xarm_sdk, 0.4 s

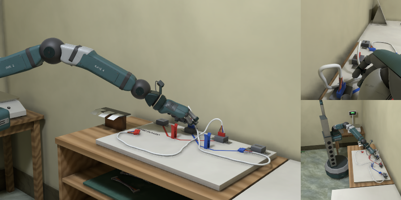R 379 -768 61, 61 -26 -75, -33 -94 6, 24, tips 17 20 106, 16 74 108, 7 44 74. Base. Camera -1013 -1205 505, 89 39 -24, 40 -92 2
arm.set_servo_cartesian([379.3, -767.8, 61.0, 175.6, -41.1, -16.6])
arm.set_gripper_position(213)
arm.move_thumb(16.7, 20.0, 106.3)
arm.move_index(16.3, 74.3, 107.8)
arm.move_middle(6.5, 43.7, 73.6)
base.move(0.0, 0.0, 0.0)

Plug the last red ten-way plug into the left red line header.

arm.set_servo_cartesian([350.0, -753.6, 107.7, 172.3, -37.3, -13.1])
arm.move_thumb(17.1, 19.4, 106.8)
arm.move_index(16.0, 74.6, 107.6)
arm.move_middle(6.6, 43.4, 74.4)
